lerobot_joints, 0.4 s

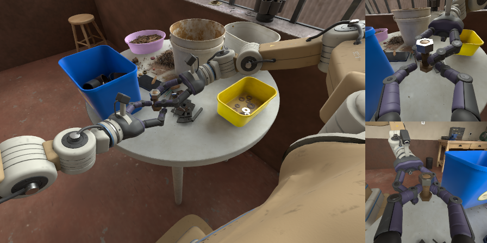R joints 92 75 -107 104 -4 45 158, 428 -232 123, 22 95 -22, 97 -23 -1, 10, tips 0 -14 146, 0 13 146. L joints 100 -5 -121 88 11 -17 -170, 427 -222 100, 28 -91 -31, -96 -29 -1, 38, tips 0 27 146, 0 -27 147. Torso joints 304. Camera 108 -53 449, 49 -42 -76, -65 -76 0
{"right_j1.pos": 91.6, "right_j2.pos": 74.8, "right_j3.pos": -107.0, "right_j4.pos": 103.5, "right_j5.pos": -4.3, "right_j6.pos": 45.3, "right_j7.pos": 157.9, "right_grip.pos": 8, "right_thumb_x.pos": 0.0, "right_thumb_y.pos": -14.1, "right_thumb_z.pos": 145.6, "right_index_x.pos": 0.0, "right_index_y.pos": 12.6, "right_index_z.pos": 146.0, "left_j1.pos": 100.0, "left_j2.pos": -4.9, "left_j3.pos": -121.2, "left_j4.pos": 87.7, "left_j5.pos": 10.9, "left_j6.pos": -17.5, "left_j7.pos": -169.6, "left_grip.pos": 30, "left_thumb_x.pos": 0.0, "left_thumb_y.pos": 27.5, "left_thumb_z.pos": 145.7, "left_index_x.pos": 0.0, "left_index_y.pos": -27.3, "left_index_z.pos": 146.6, "t1.pos": 304.3}

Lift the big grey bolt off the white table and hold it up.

{"right_j1.pos": 91.6, "right_j2.pos": 74.8, "right_j3.pos": -106.9, "right_j4.pos": 103.5, "right_j5.pos": -4.3, "right_j6.pos": 45.3, "right_j7.pos": 157.9, "right_grip.pos": 0, "right_thumb_x.pos": 0.0, "right_thumb_y.pos": -5.2, "right_thumb_z.pos": 142.4, "right_index_x.pos": 0.0, "right_index_y.pos": 0.5, "right_index_z.pos": 141.0, "left_j1.pos": 99.8, "left_j2.pos": -5.1, "left_j3.pos": -121.2, "left_j4.pos": 87.4, "left_j5.pos": 10.9, "left_j6.pos": -17.5, "left_j7.pos": -169.6, "left_grip.pos": 16, "left_thumb_x.pos": 0.0, "left_thumb_y.pos": 20.5, "left_thumb_z.pos": 145.7, "left_index_x.pos": 0.0, "left_index_y.pos": -18.8, "left_index_z.pos": 146.1, "t1.pos": 304.3}
